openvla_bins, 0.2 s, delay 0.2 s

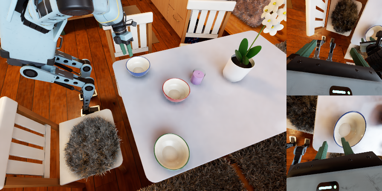R -90 -242 833, 21 69 70, 72 38 -59, 44. L -172 -559 782, 0 56 83, 32 78 -53, 110. Camera 1391, 0 -56 -83

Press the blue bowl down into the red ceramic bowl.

128 128 128 128 128 128 103 128 128 128 128 128 128 255
